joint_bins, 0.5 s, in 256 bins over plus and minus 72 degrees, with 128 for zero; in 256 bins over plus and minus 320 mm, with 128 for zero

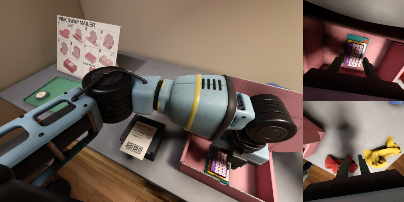R joints 135 80 -92 112 94 -97 -7, 442 -442 162, 7 -2 -100, 62 -78 6, 28. L joints 116 -12 -91 80 86 -89 80, 409 -151 48, 0 1 -100, -21 -98 -1, 57. Torso joints 359. Base. Head 14 46. Camera 209 20 461, 67 17 -72, 24 -97 0

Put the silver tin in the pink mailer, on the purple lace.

128 128 128 128 128 128 128 66 139 154 139 155 138 117 142 133 128 128 128 128 128 128
